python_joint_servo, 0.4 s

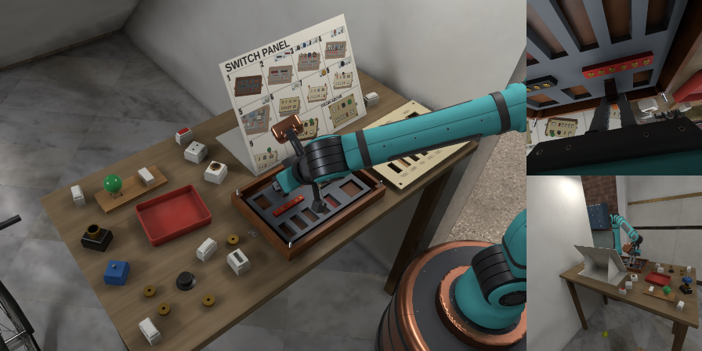R joints -21 -4 115 -37 51 71, 669 127 894, 50 -30 -81, 51 86 0, 17. Base. Camera 459 853 1710, 23 -65 -72, -94 -35 2
arm.servo_j([-0.373, -0.068, 2.013, -0.638, 0.892, 1.244])
arm.gripper.move(0.017)
base.move(0.000, 0.000, 0.000)

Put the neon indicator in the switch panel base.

arm.servo_j([-0.371, -0.069, 2.020, -0.637, 0.879, 1.250])
arm.gripper.move(0.009)
